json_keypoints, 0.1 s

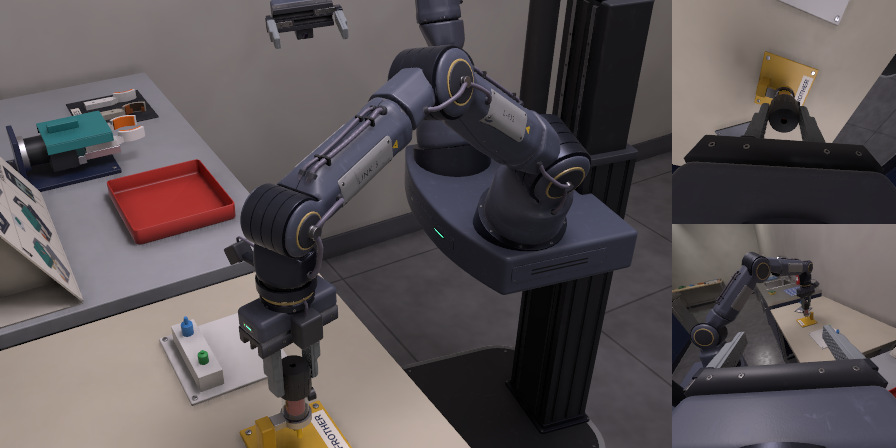R 365 -114 346, 11 98 -14, 99 -12 -6, 110. L 565 483 130, 0 1 -100, -92 -38 0, 42. Camera 710 1176 791, -24 -81 -53, -95 30 -2
{"right": {"points": [351.7, -232.2, 362.8, 300.4, -106.4, 350.1, 429.3, -121.7, 342.7]}, "left": {"points": [564.9, 481.7, 249.8, 536.5, 470.7, 129.7, 593.4, 494.3, 129.9]}}

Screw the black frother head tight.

{"right": {"points": [351.7, -232.3, 362.6, 300.5, -106.5, 350.0, 429.3, -121.8, 342.6]}, "left": {"points": [563.5, 481.9, 249.8, 535.5, 485.0, 129.8, 592.1, 480.1, 129.9]}}
